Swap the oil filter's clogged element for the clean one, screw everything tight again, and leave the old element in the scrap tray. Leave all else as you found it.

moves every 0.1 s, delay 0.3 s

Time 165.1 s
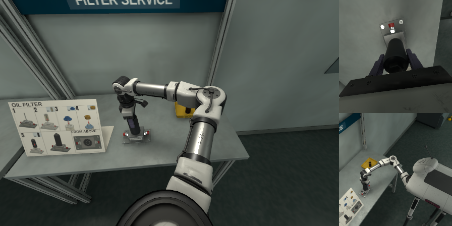C544 R449630366499600501510501400057e533565330 E495544

hold
hold
R499500500500500500510
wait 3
R500500500
hold
R501500500500499500500
R500501500499486499500
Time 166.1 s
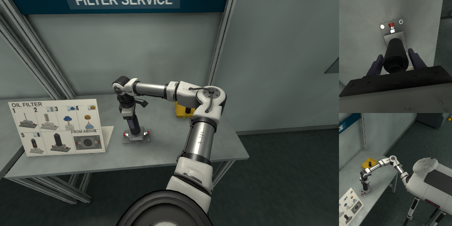C544 R449630366499600501509501400067e533565330 E495544

R498501499499470499500
R498501499500456500500
R500500499500446500500
R500500500499441500500
R500500500499440500500
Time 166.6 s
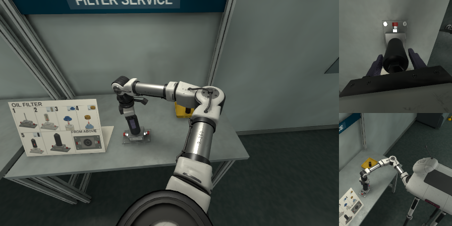C544 R449630365500600500547500412067e533566331 E495544

R500500500499441501500e500509501
R500500500500441501500
R500500500500440500500
R500500500500440500500
R499500500499441500500
